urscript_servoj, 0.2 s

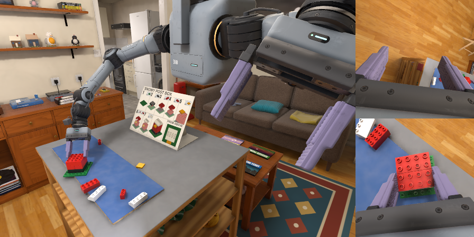R joints 65 56 -102 89 -24 10 -125, 521 -227 77, 27 59 -76, 91 -42 0, 63. L joints 77 125 -57 130 -65 15 -44, 326 531 451, 60 -3 -80, 38 -87 32, 94. Torso joints 749. Base. Camera 508 658 551, -46 -80 -38, -86 51 -2
servoj([1.1397, 0.9764, -1.7798, 1.5616, -0.4200, 0.1806, -2.1770]) # right
rq_move(85) # right
servoj([1.3480, 2.1779, -0.9895, 2.2741, -1.1357, 0.2570, -0.7623]) # left
rq_move(0) # left
set_torso([0.749])
set_base([0.000, 0.000, 0.0000])

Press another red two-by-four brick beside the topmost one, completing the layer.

servoj([1.1434, 0.9775, -1.7787, 1.5630, -0.4296, 0.1742, -2.1787]) # right
rq_move(50) # right
servoj([1.3470, 2.1775, -0.9816, 2.2731, -1.1407, 0.2617, -0.7605]) # left
set_torso([0.747])
